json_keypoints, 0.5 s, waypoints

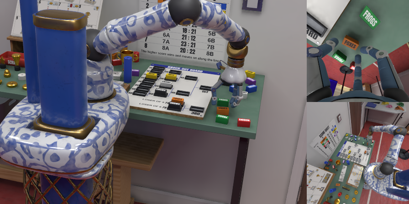R 295 -451 50, 0 0 -100, 25 -97 0, 45, tips 0 -60 147, 13 8 146, -13 8 146. Base. Camera -1269 -551 764, 88 22 -43, 26 -96 4
{"arm": {"points": [294.7, -451.3, 169.8, 286.4, -419.7, 49.8, 302.7, -482.4, 49.7], "thumb": [0.0, -60.2, 146.7], "index": [13.2, 8.0, 146.4], "middle": [-13.2, 8.1, 146.4]}, "base": [0.0, 0.0, 0.000]}

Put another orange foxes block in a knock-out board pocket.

{"arm": {"points": [295.4, -450.7, 145.1, 287.1, -419.1, 25.1, 303.5, -482.1, 25.0], "thumb": [0.0, -61.1, 147.1], "index": [13.0, 7.8, 146.3], "middle": [-13.4, 8.4, 146.4]}, "base": [0.1, 0.0, 0.000]}
